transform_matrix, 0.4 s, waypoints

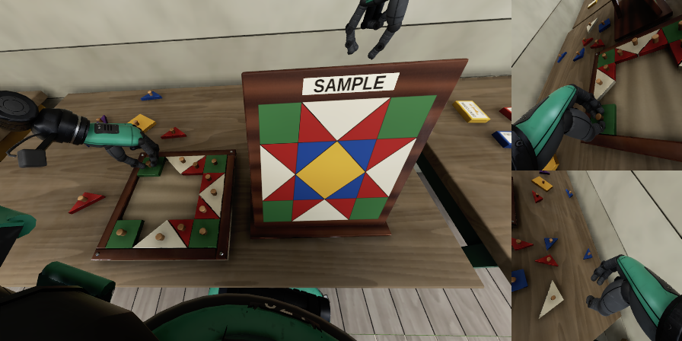R 645 -98 215, 0 -1 -100, 51 86 -1, 29, tips 15 25 124, 24 69 125, 6 69 125, -10 40 66, -21 39 60. L 349 390 41, -2 -1 -100, -67 74 1, 11, tips 15 -33 124, 24 -60 125, 6 -59 125, -10 -42 57, -22 -41 53. Base. Head 14 45. Camera 168 20 402, 51 18 -84, 24 -97 -5
right matrix: -0.858 0.514 0.002 0.645 0.514 0.858 -0.013 -0.098 -0.009 -0.010 -1.000 0.215; gripper: 0.029; thumb: 0.015 0.025 0.124; index: 0.024 0.069 0.125; middle: 0.006 0.069 0.125; ring: -0.010 0.040 0.066; little: -0.021 0.039 0.060
left matrix: -0.741 -0.671 -0.022 0.349 -0.671 0.741 -0.006 0.390 0.020 0.011 -1.000 0.041; gripper: 0.011; thumb: 0.015 -0.033 0.124; index: 0.024 -0.060 0.125; middle: 0.006 -0.059 0.125; ring: -0.010 -0.042 0.057; little: -0.022 -0.041 0.053
base: 0.000 0.000 0.000
head: 0.252 0.792

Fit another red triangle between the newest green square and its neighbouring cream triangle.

right matrix: -0.997 0.071 0.001 0.620 0.071 0.997 -0.008 -0.099 -0.002 -0.007 -1.000 0.103; thumb: 0.016 0.024 0.124
left matrix: -0.777 -0.629 -0.010 0.363 -0.629 0.777 -0.002 0.369 0.009 0.005 -1.000 0.078; gripper: 0.029; thumb: 0.015 -0.025 0.124; index: 0.024 -0.069 0.125; middle: 0.007 -0.070 0.125; ring: -0.010 -0.041 0.064; little: -0.022 -0.040 0.057
